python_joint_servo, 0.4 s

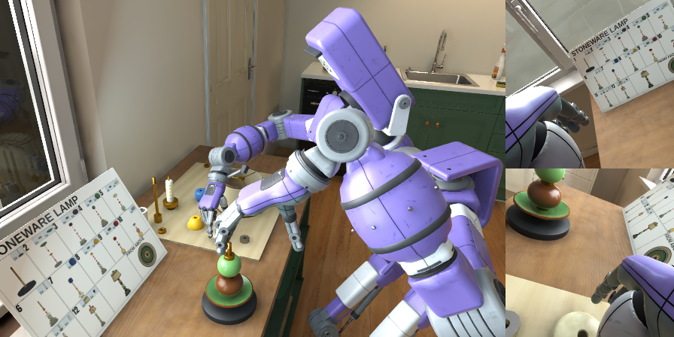R joints 51 77 -34 112 95 -49 -17, 433 -269 47, -13 16 -98, 76 65 0, 53, tips 15 1 125, 15 94 125, 6 43 74, -10 40 66. L joints 112 55 -36 109 83 -102 22, 493 230 362, 0 0 -100, -91 42 0, 96, tips 15 12 123, 21 -106 124, 4 -106 125, -13 -107 122. Torso joints 372. Base. Camera 675 669 722, -31 -84 -44, -94 34 3
right.servo_j([0.883, 1.347, -0.597, 1.958, 1.664, -0.853, -0.295])
right.gripper.move(0.053)
right.move_thumb(0.015, 0.001, 0.125)
right.move_index(0.015, 0.094, 0.125)
right.move_middle(0.006, 0.043, 0.074)
right.move_ring(-0.010, 0.040, 0.066)
left.servo_j([1.950, 0.955, -0.634, 1.900, 1.453, -1.781, 0.391])
left.gripper.move(0.096)
left.move_thumb(0.015, 0.012, 0.123)
left.move_index(0.021, -0.106, 0.124)
left.move_middle(0.004, -0.106, 0.125)
left.move_ring(-0.013, -0.107, 0.122)
torso.move(0.372)
base.move(0.000, 0.000, 0.000)

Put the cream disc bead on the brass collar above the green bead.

right.servo_j([0.860, 1.318, -0.614, 1.930, 1.641, -0.827, -0.320])
right.move_thumb(0.015, 0.000, 0.125)
right.move_index(0.015, 0.093, 0.126)
right.move_middle(0.006, 0.044, 0.074)
